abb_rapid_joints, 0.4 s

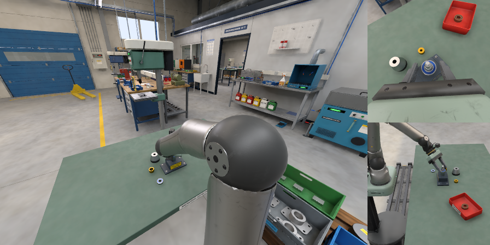R joints 73 6 69 127 -68 28 -95, 517 -136 95, 55 -40 -73, -59 -81 0, 56. Torso joints 406. Camera 11 102 568, 76 -46 -45, -52 -85 0
MoveAbsJ [73.1,5.8,68.7,126.6,-67.7,27.5,-94.6], vmax, fine, tool0;
g_MoveTo 56.2;
Set_torso [406.2];

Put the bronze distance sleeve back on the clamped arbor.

MoveAbsJ [73.1,-8.2,65.8,124.5,-32.9,24.5,-123.5], vmax, fine, tool0;
